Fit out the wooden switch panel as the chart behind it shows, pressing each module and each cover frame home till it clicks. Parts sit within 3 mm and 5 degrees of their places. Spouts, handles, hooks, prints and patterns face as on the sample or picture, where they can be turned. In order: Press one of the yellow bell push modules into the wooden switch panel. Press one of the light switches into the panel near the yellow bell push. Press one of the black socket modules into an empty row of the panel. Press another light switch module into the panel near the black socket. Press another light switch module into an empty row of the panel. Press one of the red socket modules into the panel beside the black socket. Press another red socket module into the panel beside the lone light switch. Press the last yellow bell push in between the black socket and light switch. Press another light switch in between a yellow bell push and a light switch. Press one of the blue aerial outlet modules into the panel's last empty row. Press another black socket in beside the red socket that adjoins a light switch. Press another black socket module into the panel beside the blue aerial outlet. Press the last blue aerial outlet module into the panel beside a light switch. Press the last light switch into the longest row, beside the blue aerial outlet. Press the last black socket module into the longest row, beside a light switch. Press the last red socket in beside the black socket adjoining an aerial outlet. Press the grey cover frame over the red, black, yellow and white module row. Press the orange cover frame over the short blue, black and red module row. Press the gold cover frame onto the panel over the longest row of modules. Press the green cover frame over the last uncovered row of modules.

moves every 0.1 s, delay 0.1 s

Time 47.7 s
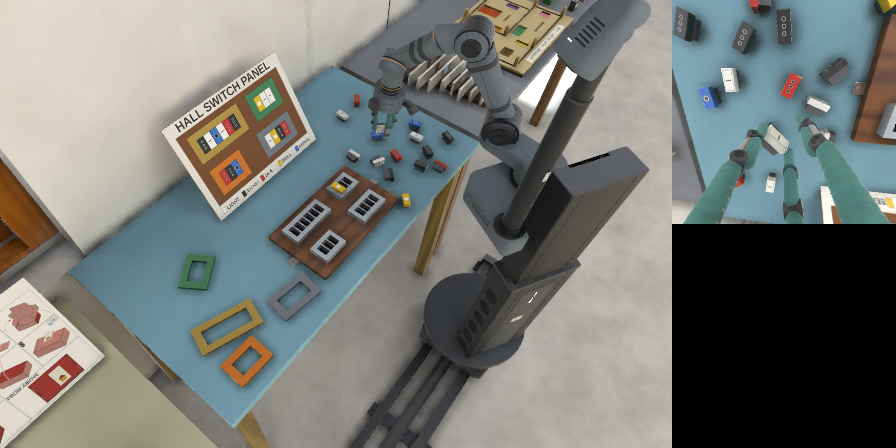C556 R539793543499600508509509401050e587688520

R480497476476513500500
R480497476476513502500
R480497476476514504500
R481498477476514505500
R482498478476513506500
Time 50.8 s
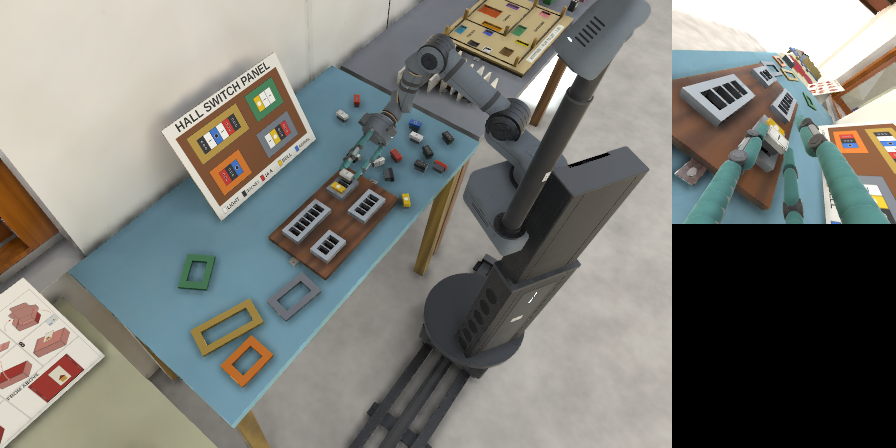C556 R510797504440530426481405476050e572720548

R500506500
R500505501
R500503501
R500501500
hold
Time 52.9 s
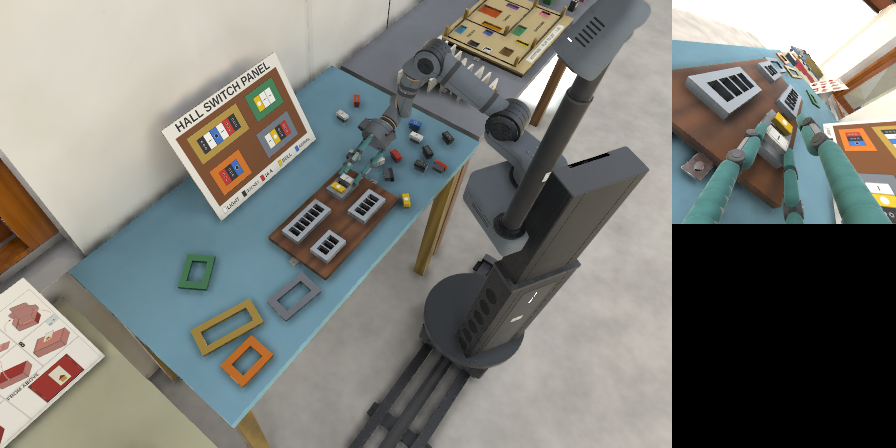C556 R510802504441531425481405476060e570724549

hold
hold
hold
R502492501502500499500
R505483502505499497500
R512475503510499494500
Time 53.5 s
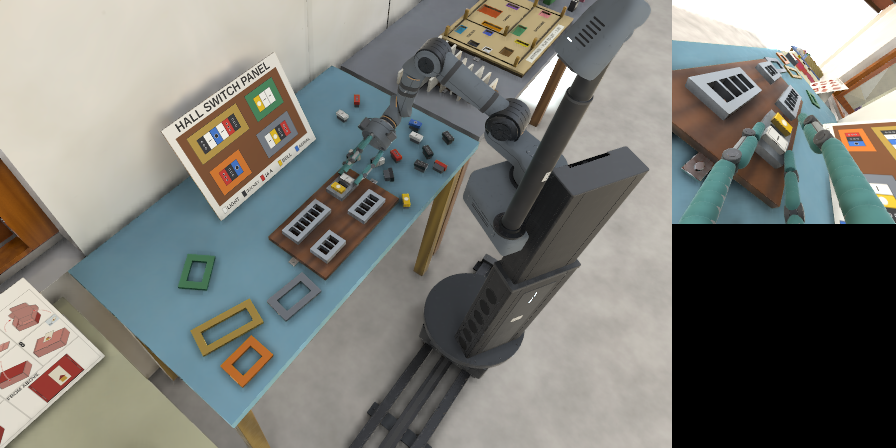C556 R510801504441532426481405474061e571722548

R518473504515498492500
R522482505519498490500
R523493505520497489500
R523497506520497489500
R523498506521497489500
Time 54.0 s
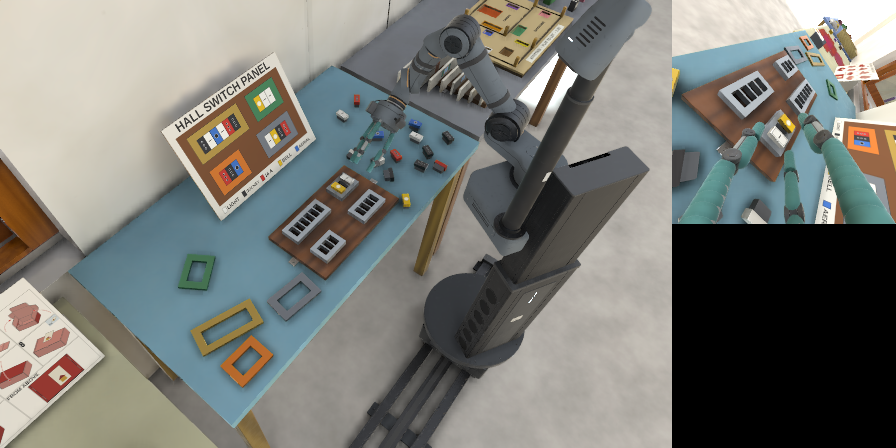C556 R520790507450560438468420448061e584697536

R524498506521498489500
R524498505521498489500
R523499505521497489500
R523499506522497489500
R523499506522498490500
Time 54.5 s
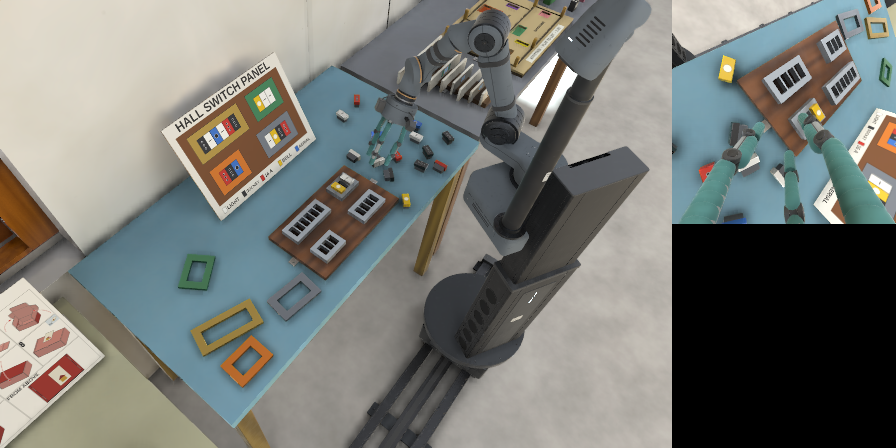C556 R534789510468590469458457420061e598682515

R523499505521498490500
R522500505517497492500
R522502506513498494500
R522509507508498496500
R520517506503498498500
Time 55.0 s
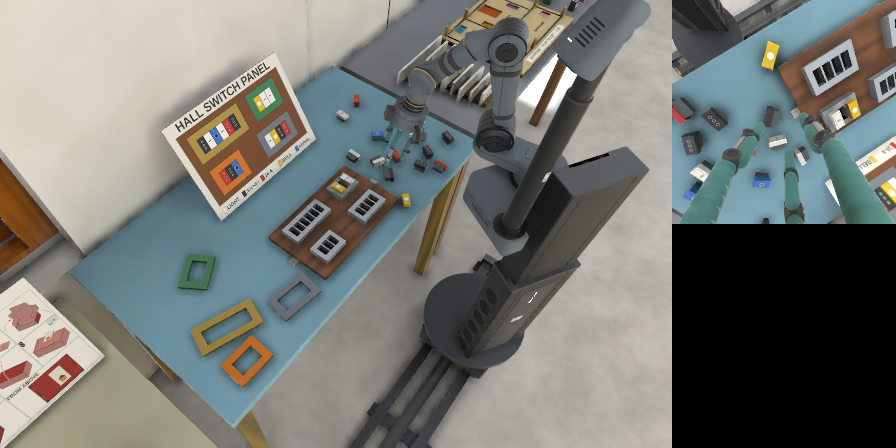C556 R546789513480598498458489410061e605679503

R513524504
R507527502
R502527500
R501525500
R501517500
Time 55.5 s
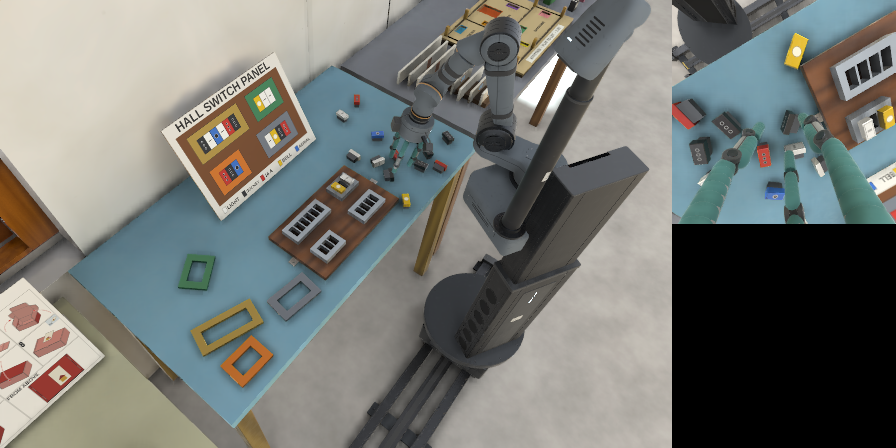C556 R551801515481598499459491409061e598680507

R501509501
R500504500
R500502500
hold
R500501500
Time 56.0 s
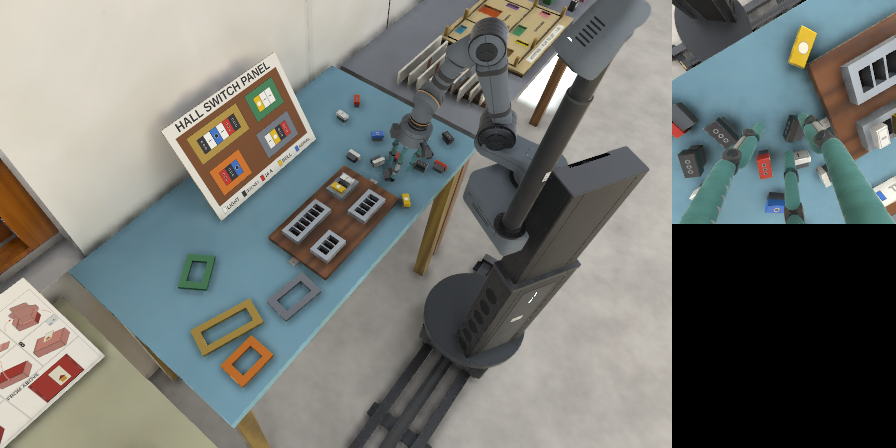C556 R551806515481598499459491409061e593682509

hold
hold
hold
R500502500500499500500
R501505500
R500509500
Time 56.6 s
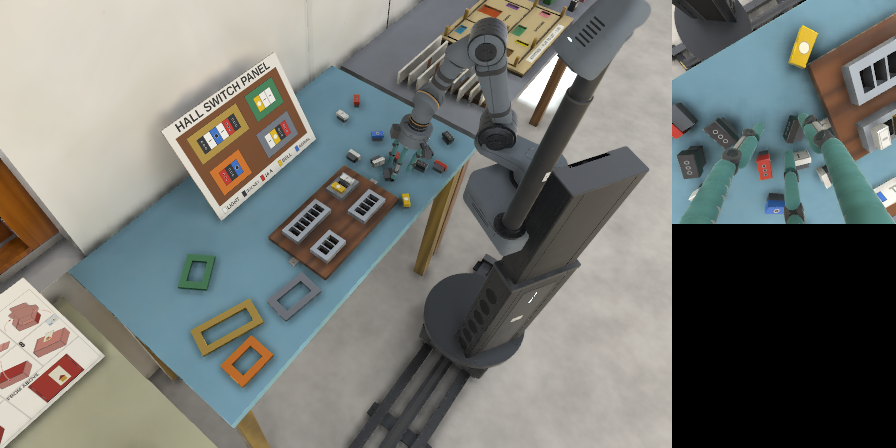C556 R552807515481598499459491409061e592683509

R500512500
R500510500
R500506500500500500479
R500503500
R500502500
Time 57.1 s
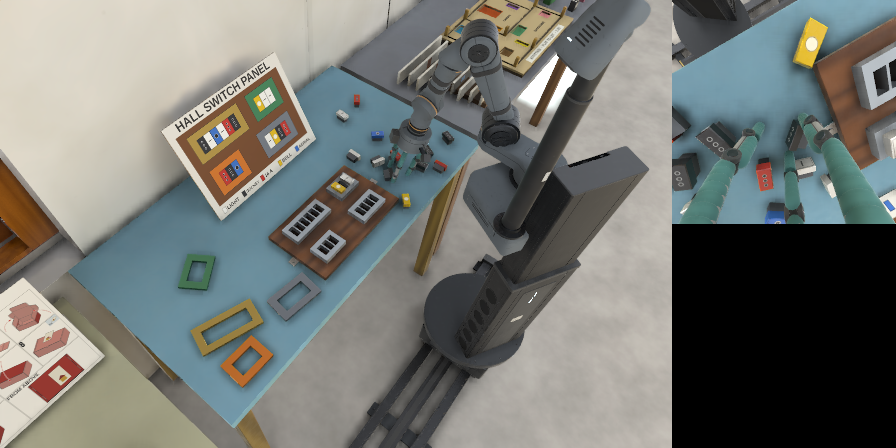C556 R552812515481598499460491409060e588685512

hold
hold
R499492498500503500500e506495494
R498482495500507500500e513489487
R496474489500514499500e518487478
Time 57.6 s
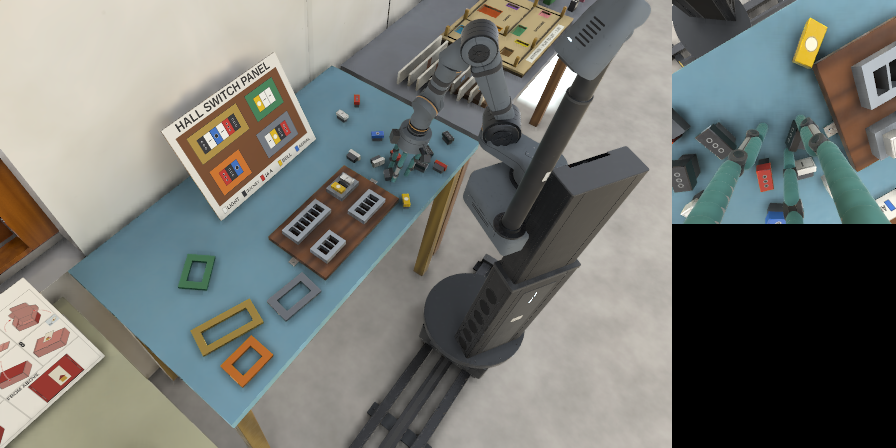C556 R551810515481598499457491410051e591683510

R494471486501521499500e518488470
R491478484501526499500e508492466
R489490481501529498500e494497467
R488496481498530494500e481502475
R487495482495530489500e473506486
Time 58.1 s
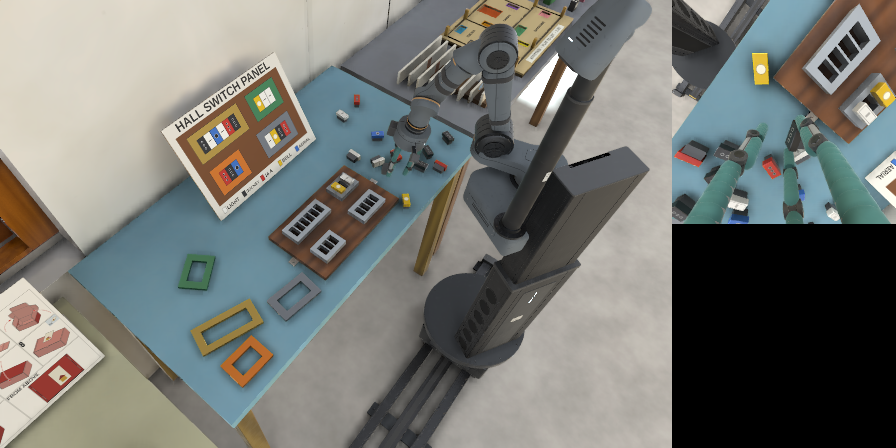C556 R547799506485599507422492438050e592680495

R486494483490530485500
R486494483486530483500
R486495484482530484500
R485494485480530486500
R486494486478530489500
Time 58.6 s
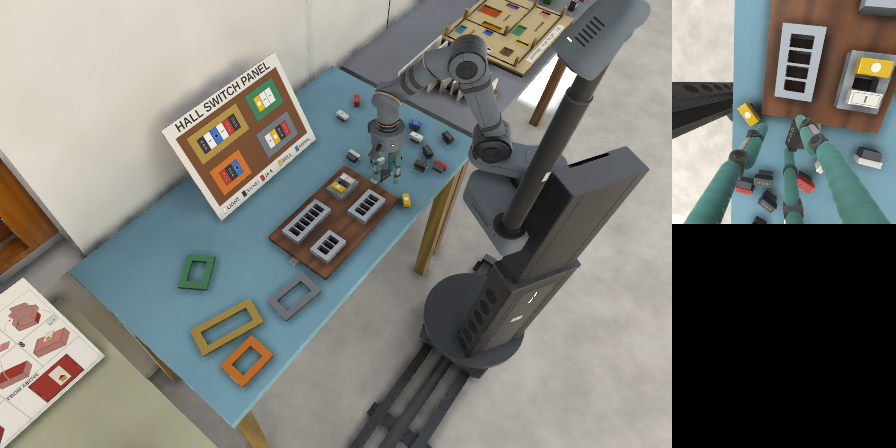C556 R540796497512599488402510484050e577687498

R487495487477530491500
R487495488476530494500
R488495489476530497500
R489495489475531499500
R490495490475531502500
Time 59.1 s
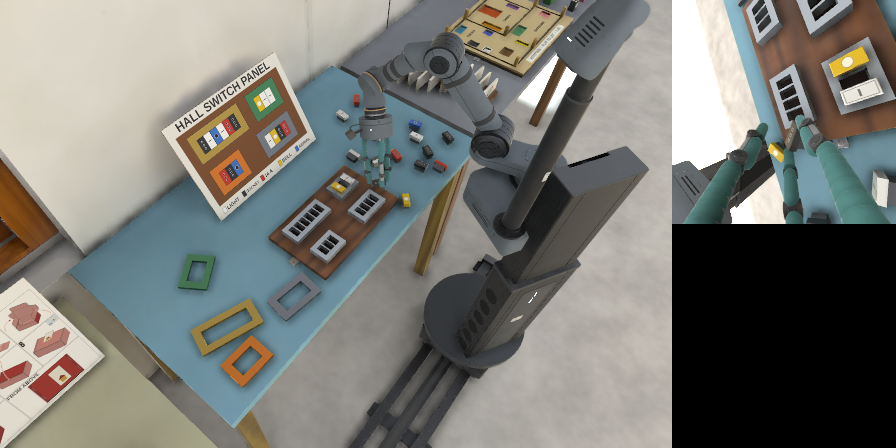C556 R533794490507581442410530531050e569696515

R491496490475531505500
R492498490476530507500
R493503490479529509500
R494509491481528510500
R497509494487521508500
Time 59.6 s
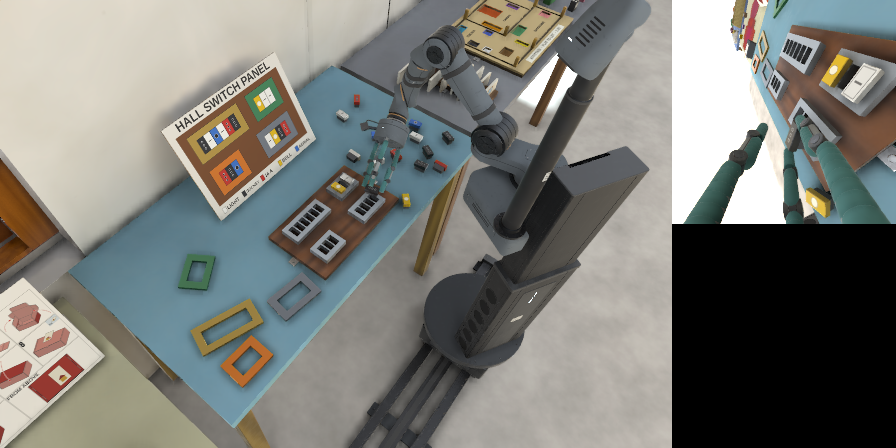C556 R528792484461546420432544558050e571703532

R499506497493512505500
R500503498497505502500
R500502499
hold
R501501500
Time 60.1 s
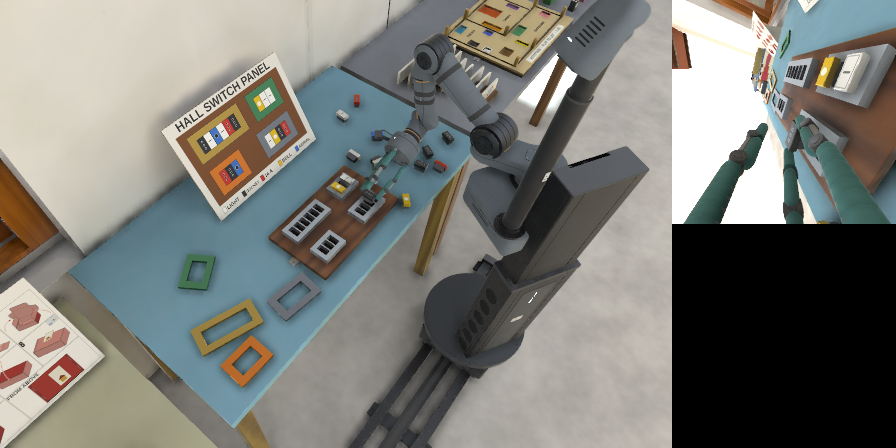C556 R527795482441530425442548566050e568715541

R501501500
hold
hold
R501502499
R501504498499499500500
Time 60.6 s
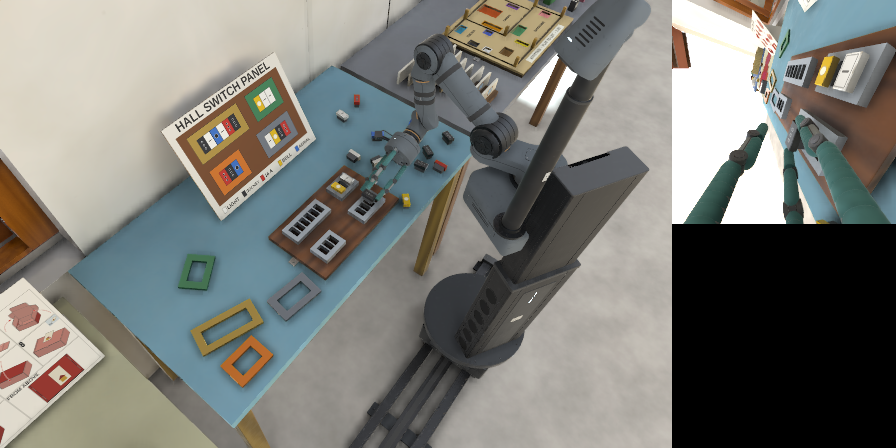C556 R527796482441531425442548566050e568715541

R501505498
R501506500
R500506500
R500506500
hold
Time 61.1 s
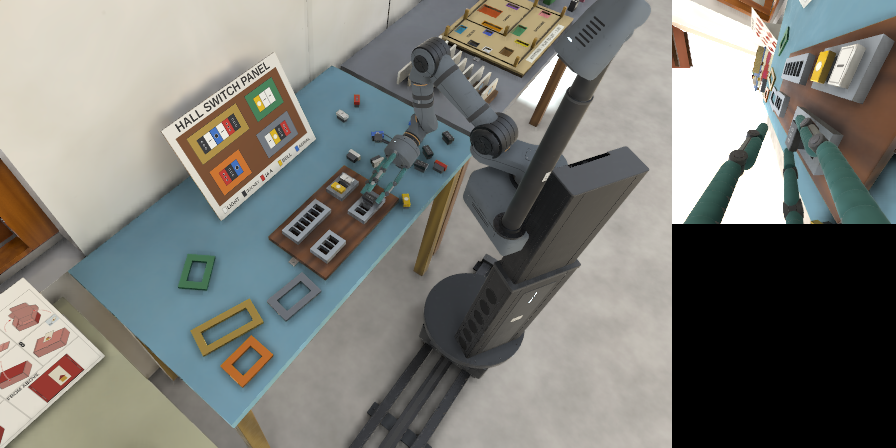C556 R528799482441530425441548565051e567718542

hold
hold
R500505499
R500510499501500499500
R500511499
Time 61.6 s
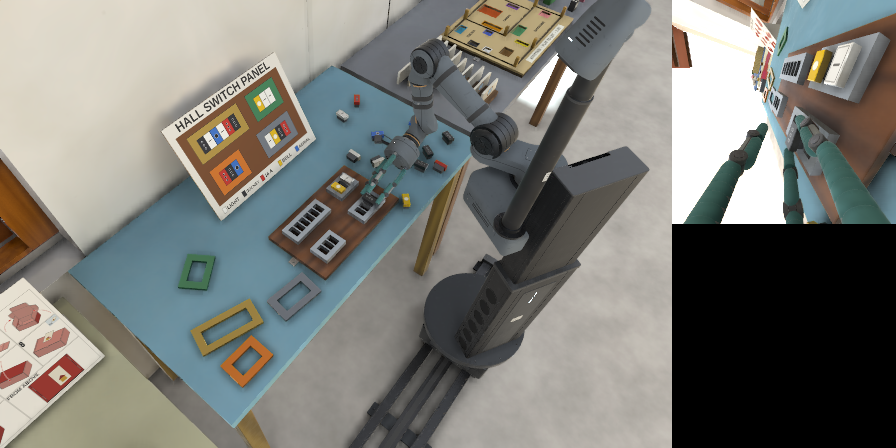C556 R528801482441530425441548565050e566721543

R500509499502500498500
R499510498503500497500
R499511498
R499510498503499497500
hold
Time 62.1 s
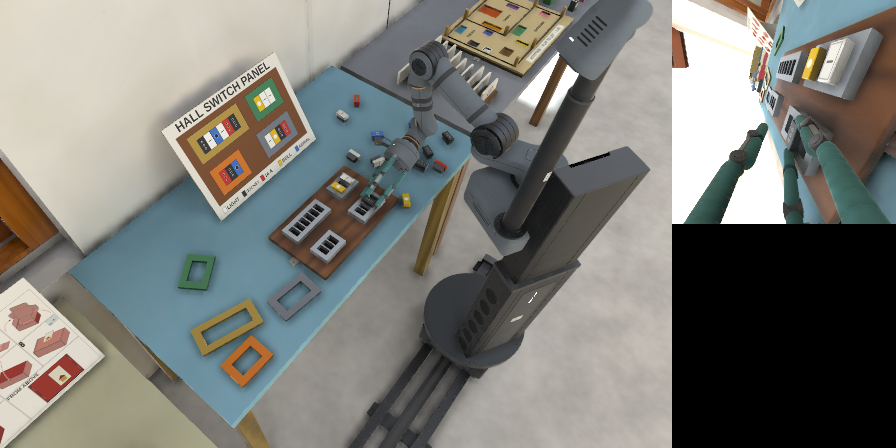C556 R528802482441531426442548566050e566722543

R500508499501499498500
R500505500500499499507
R500502500499500499500
R500500500499500500510
R500499500
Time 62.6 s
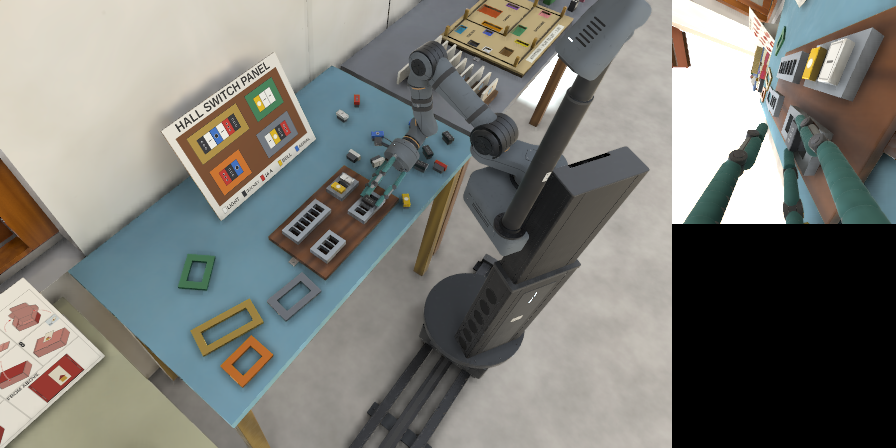C556 R528802482441530425441548565052e566722543

hold
hold
hold
R500500500
hold
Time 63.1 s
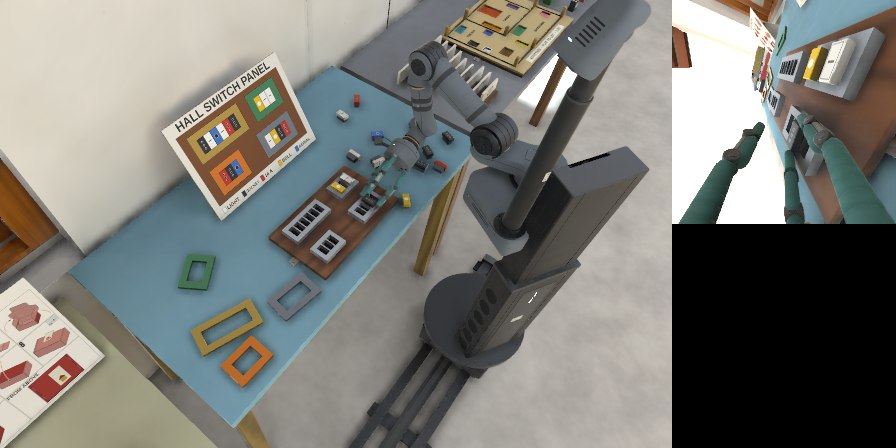C556 R528802482441530425441548565061e566722543

hold
R500495502502498498500
R501489504504496496500
R501490508509492494500
R502494512514488491500
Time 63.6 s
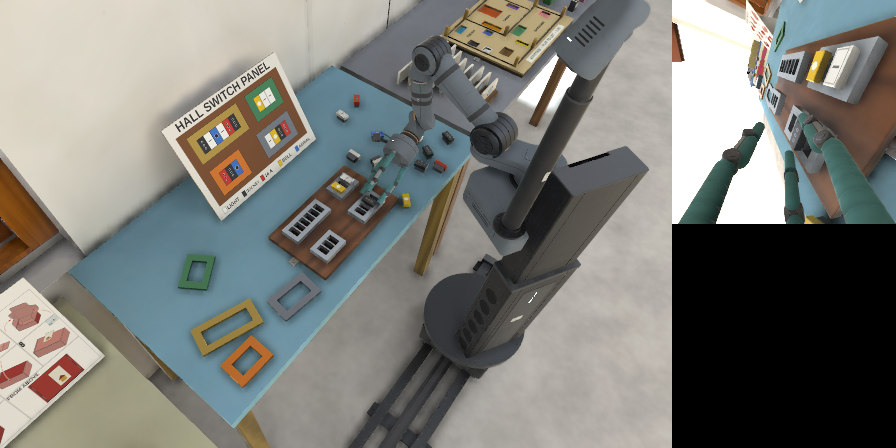C556 R528799484448538424440547565061e568712539

R501497516518486489500
R502499517519486489500
R502500517520485490500
R503501517522485491500
R503502517522485493500
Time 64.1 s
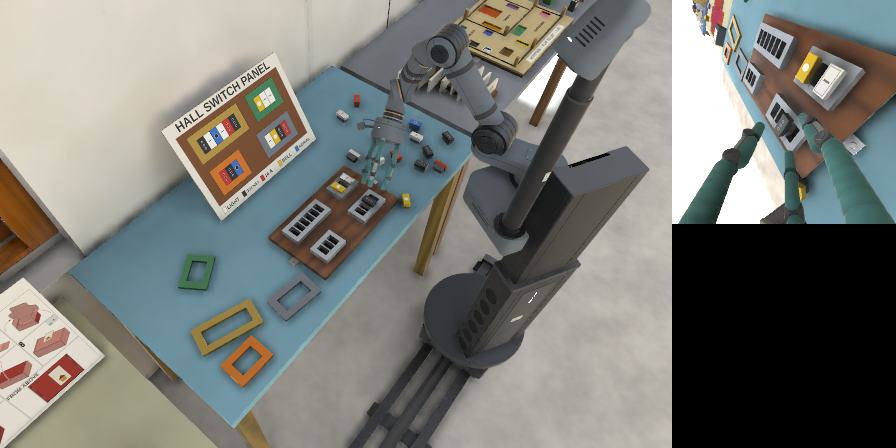C556 R529798492475569432431536562061e573698527

R504502516522484494500
R505503516522485495500
R506503516523485496500
R507503517523485497500
R508503517524484498500
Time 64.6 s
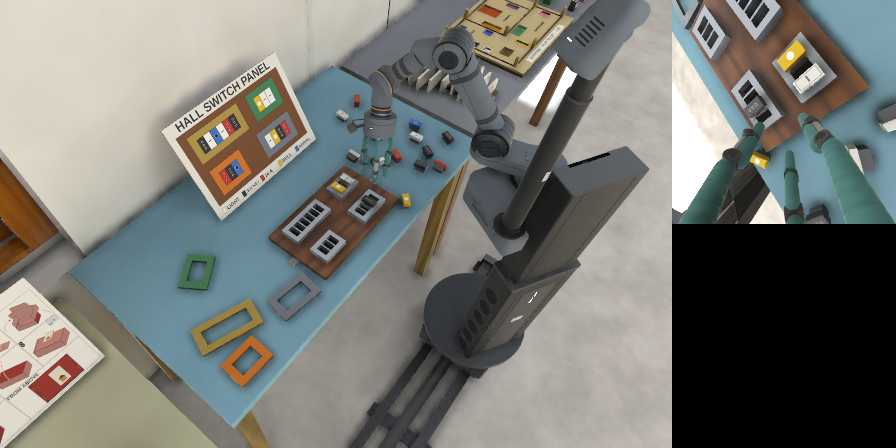C556 R531799502497593464417518552061e574692513

R508504517524484500500
R509504517523484501500
R509504518522484502500
R509505519521485503500
R510505519516485503500
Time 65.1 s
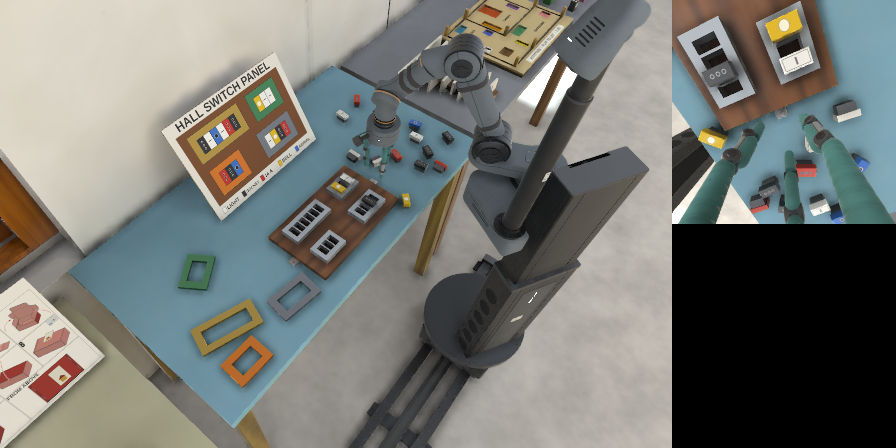C556 R534800512498600506404496529061e577687499

R510505519509484502500
R510510520504485501500
R509514519501487500500
R506513513500491499500
R503508506500495499500
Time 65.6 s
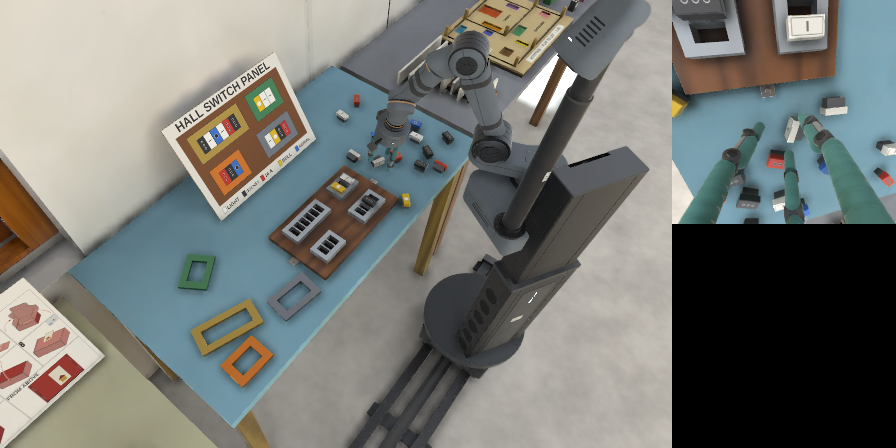C556 R538805523490598517401490502061e580685499

R501505502
R501503501
R500502501
R500501500
hold
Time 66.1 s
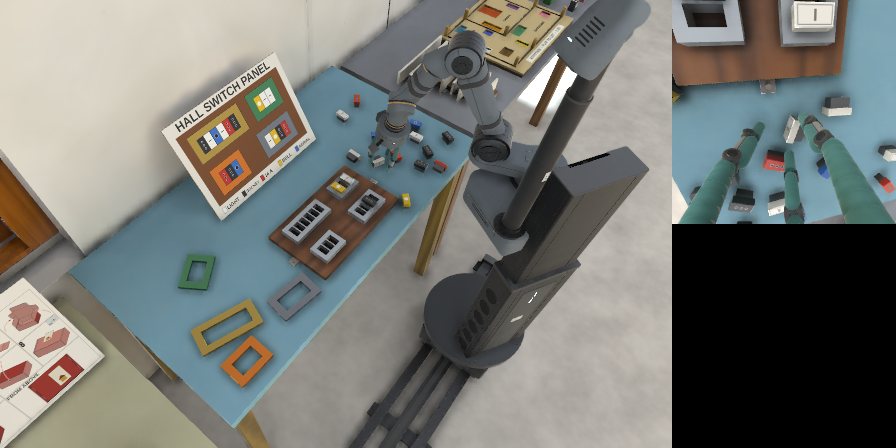C556 R539807524490598517400490499061e578686502

hold
hold
R500502500
R500505499
R500509499499500500500
R500511500
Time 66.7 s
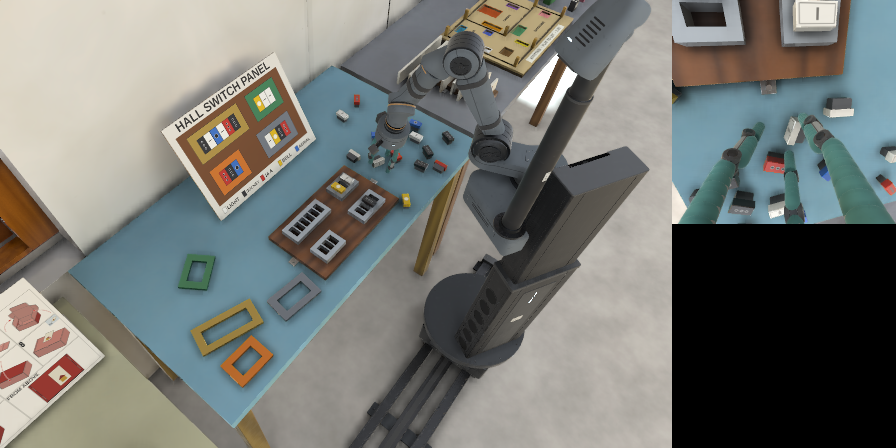C556 R539808523490598517400490499061e577687502

R500509501
R500506500500500500479
hold
R500501500
R500501500
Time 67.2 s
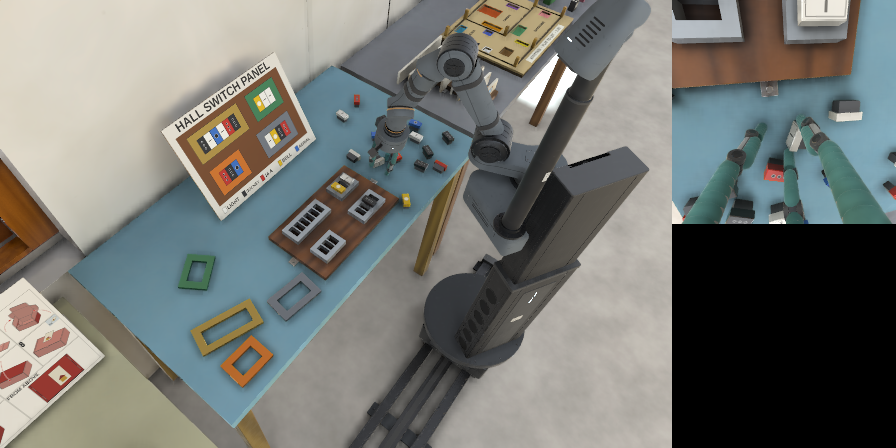C556 R539812523491598516400491499052e574689503

hold
R500501500
hold
R500500500
R500493500
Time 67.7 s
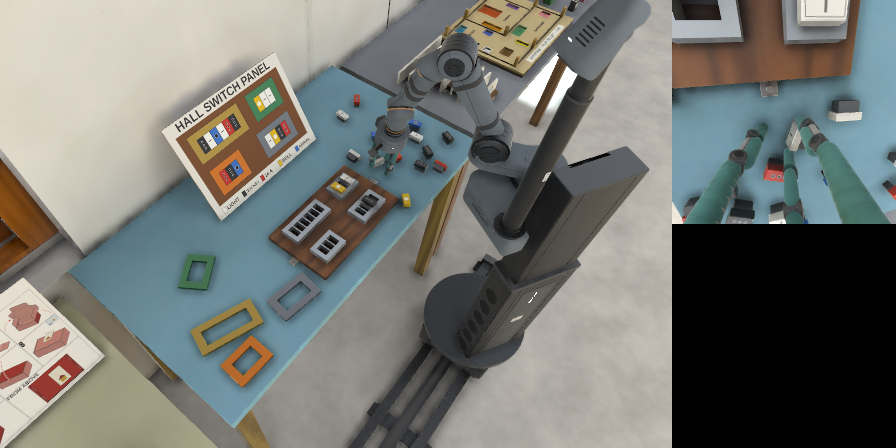C556 R539812523490598516400491499051e574689503

R500483500
R499469498500502500500
R497458493500504500500
R495456486500508500500
R492462479500511499500
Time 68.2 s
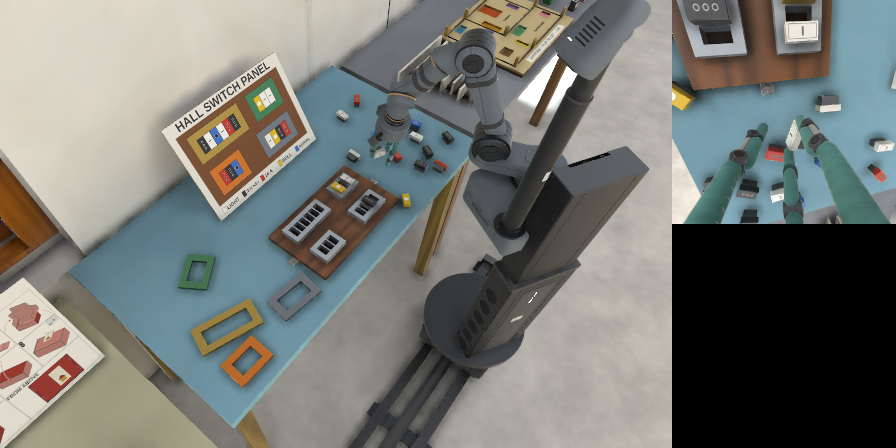C556 R538797522491598516401490503051e584684499

R490477476500513499500
R489491475499515499500
R490498477494515498500
R489498477487515497500
R490498478481515497500
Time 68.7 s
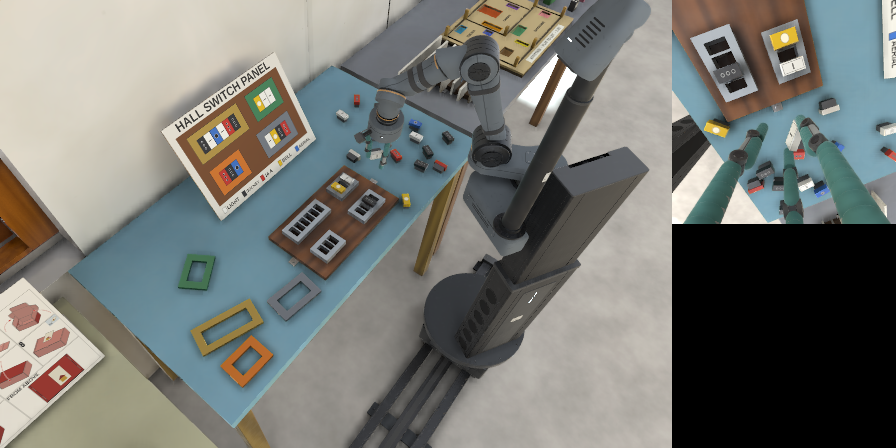C556 R533788508498599512405494530051e584683491

R490497479478514498500
R490497479476515500500
R490497479475515501500
R491497480475515502500
R491498481476515503500
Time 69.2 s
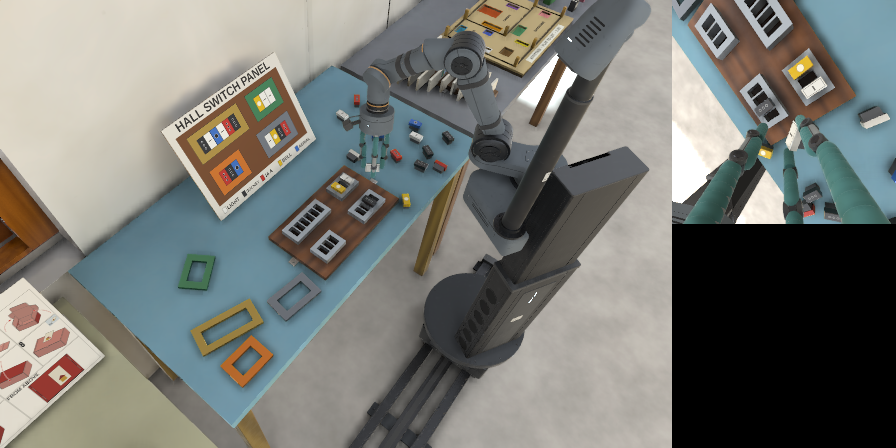C556 R528786497498596471416515553051e578687502

R492498480476515505500
R492498480476515506500
R493499481477515507500
R493499482477516508500
R494499481478516510500
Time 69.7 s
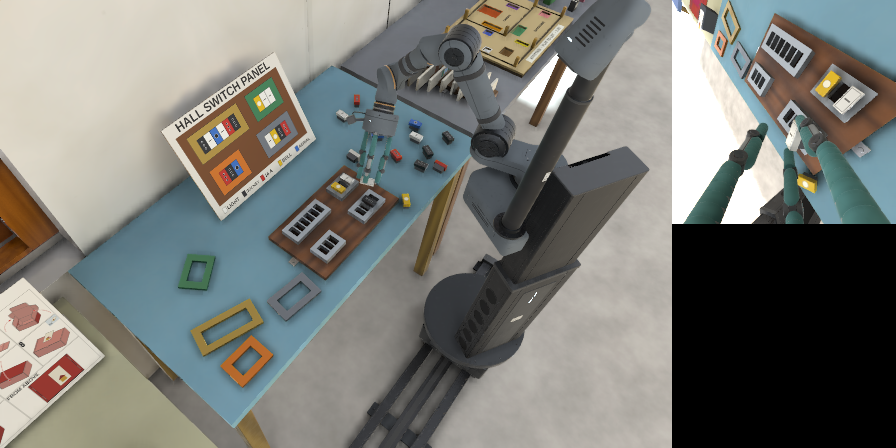C556 R523786485474570434432535564051e577690515

R495500480478515511500
R496505481480514511500
R495511482481514511500
R496518487486512509500
R498522491491509507500
